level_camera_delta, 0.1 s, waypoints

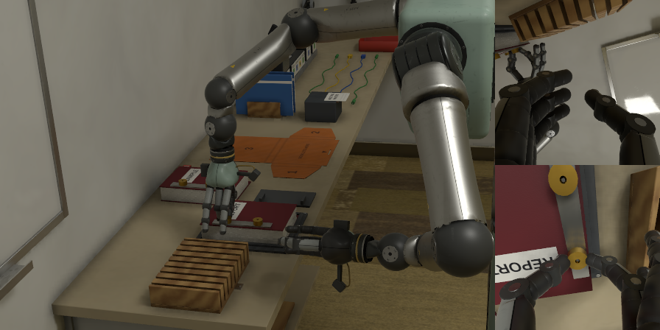R -108 882 1844, -2 100 -6, -34 -6 -94, 16, tips 0 -17 144, 23 80 145, 0 16 146, -23 79 145. L 39 818 1568, -89 7 44, -43 -37 -82, 15, tips 0 18 144, 23 -15 146, 0 -15 146, -23 -15 146. Base. Camera 956, -2 38 93, 100 6 0

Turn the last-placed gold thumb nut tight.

R499499500500492500487t500501500i500502499m500497500r500502499 L500500500500500500499t500500500i500499500m500500500r500500500 B500500500
